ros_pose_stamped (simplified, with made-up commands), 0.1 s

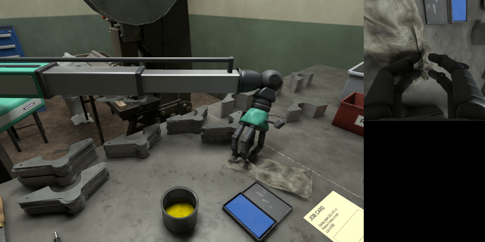R 1022 -16 793, -27 -51 -82, -69 -50 53, 14, tips 18 -15 147, 18 15 147, -18 15 147, -18 -15 146. Camera 899 -538 1220, -12 85 -52, 99 14 -1
pose: {position: {x: 1.0216, y: -0.0161, z: 0.7926}, orientation: {x: 0.865, y: -0.402, z: -0.016, w: 0.300}}
gripper: {position: 0.0135}
thumb: {thumb_x: 0.0184, thumb_y: -0.0148, thumb_z: 0.1467}
index: {index_x: 0.0184, index_y: 0.0147, index_z: 0.1468}
middle: {middle_x: -0.0184, middle_y: 0.0146, middle_z: 0.1466}
ring: {ring_x: -0.0184, ring_y: -0.0149, ring_z: 0.1462}

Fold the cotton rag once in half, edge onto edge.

pose: {position: {x: 1.0213, y: -0.0156, z: 0.8185}, orientation: {x: 0.865, y: -0.402, z: -0.016, w: 0.299}}
gripper: {position: 0.0137}
thumb: {thumb_x: 0.0184, thumb_y: -0.0147, thumb_z: 0.1469}
index: {index_x: 0.0184, index_y: 0.0151, index_z: 0.1469}
middle: {middle_x: -0.0184, middle_y: 0.0145, middle_z: 0.1467}
ring: {ring_x: -0.0184, ring_y: -0.0148, ring_z: 0.1462}
